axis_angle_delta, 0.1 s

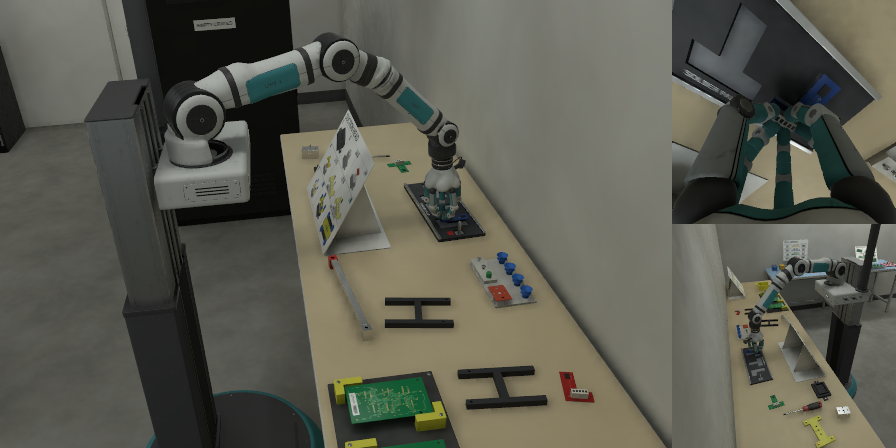R 698 219 44, 4 0 -100, -23 -97 -1, 22, tips 0 -21 146, 13 -4 146, 13 19 145, -8 10 146, -12 -3 146. Base. Camera 241 -1412 977, 8 86 -50, 99 -12 -5

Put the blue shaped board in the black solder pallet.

position: 0.0 -0.1 0.0; rotation: 0.65 0.75 0.16 1.5; gripper: 0.7; thumb: 0.0 1.1 -0.6; index: -1.4 0.4 -0.8; middle: -0.8 -1.5 -0.9; ring: 0.7 -0.7 -0.6; little: 1.1 0.2 -0.6
base: 0.0 0.0 0.0
